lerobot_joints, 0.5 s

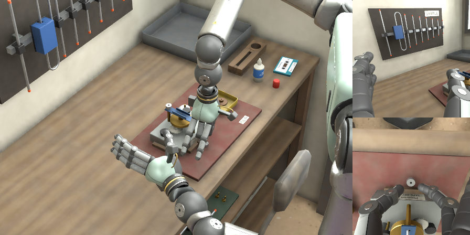R joints 104 32 -122 117 -63 0 99, 444 -153 57, 1 0 -100, 30 95 0, 25, tips 0 -22 145, 23 101 131, 0 20 147, -23 102 129. L joints 0 9 5 114 -50 0 101, 577 72 224, 66 -74 14, -70 -67 -24, 126, tips 0 76 145, 23 -74 147, 0 -74 147, -23 -74 147. Torso joints 679. Base. Camera 278 1133 1249, 15 -74 -65, -98 -18 -1
{"right_j1.pos": 104.4, "right_j2.pos": 32.1, "right_j3.pos": -121.7, "right_j4.pos": 117.5, "right_j5.pos": -63.1, "right_j6.pos": -0.2, "right_j7.pos": 99.3, "right_grip.pos": 19, "right_thumb_x.pos": 0.0, "right_thumb_y.pos": -22.4, "right_thumb_z.pos": 144.9, "right_index_x.pos": 23.0, "right_index_y.pos": 100.7, "right_index_z.pos": 130.9, "right_middle_x.pos": 0.0, "right_middle_y.pos": 19.9, "right_middle_z.pos": 146.6, "right_ring_x.pos": -23.0, "right_ring_y.pos": 102.5, "right_ring_z.pos": 129.3, "left_j1.pos": 0.0, "left_j2.pos": 8.9, "left_j3.pos": 5.0, "left_j4.pos": 114.1, "left_j5.pos": -49.5, "left_j6.pos": -0.4, "left_j7.pos": 100.6, "left_grip.pos": 100, "left_thumb_x.pos": 0.0, "left_thumb_y.pos": 75.7, "left_thumb_z.pos": 144.9, "left_index_x.pos": 23.0, "left_index_y.pos": -74.1, "left_index_z.pos": 146.5, "left_middle_x.pos": 0.0, "left_middle_y.pos": -74.1, "left_middle_z.pos": 146.5, "left_ring_x.pos": -23.0, "left_ring_y.pos": -74.1, "left_ring_z.pos": 146.5, "t1.pos": 678.8, "forward.pos": 0.0, "left.pos": 0.0, "turn_left.pos": 0.0}

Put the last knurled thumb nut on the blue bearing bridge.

{"right_j1.pos": 101.8, "right_j2.pos": 31.6, "right_j3.pos": -122.5, "right_j4.pos": 115.8, "right_j5.pos": -61.8, "right_j6.pos": -2.4, "right_j7.pos": 98.1, "right_grip.pos": 20, "right_thumb_x.pos": 0.0, "right_thumb_y.pos": -22.6, "right_thumb_z.pos": 145.3, "right_index_x.pos": 23.0, "right_index_y.pos": 103.0, "right_index_z.pos": 128.6, "right_middle_x.pos": 0.0, "right_middle_y.pos": 20.2, "right_middle_z.pos": 146.7, "right_ring_x.pos": -23.0, "right_ring_y.pos": 102.2, "right_ring_z.pos": 130.0, "left_j1.pos": 0.0, "left_j2.pos": 8.9, "left_j3.pos": 5.0, "left_j4.pos": 114.2, "left_j5.pos": -49.5, "left_j6.pos": -0.4, "left_j7.pos": 100.6, "left_grip.pos": 100, "left_thumb_x.pos": 0.0, "left_thumb_y.pos": 75.7, "left_thumb_z.pos": 144.9, "left_index_x.pos": 23.0, "left_index_y.pos": -74.1, "left_index_z.pos": 146.5, "left_middle_x.pos": 0.0, "left_middle_y.pos": -74.1, "left_middle_z.pos": 146.5, "left_ring_x.pos": -23.0, "left_ring_y.pos": -74.1, "left_ring_z.pos": 146.5, "t1.pos": 678.8, "forward.pos": -0.1, "left.pos": 0.0, "turn_left.pos": 0.0}
